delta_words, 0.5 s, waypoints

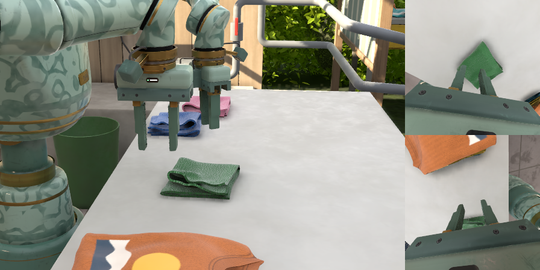R -71 296 818, 1 100 0, -99 1 10, 39. L 17 350 1098, 3 100 -5, 40 -6 -92, 30. Base. Camera 1269, 0 33 94, 100 0 0

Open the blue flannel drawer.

R right 0 tipaway 0 L right 1 up 19 away 188 ccw 35 tipright 1 B500500500
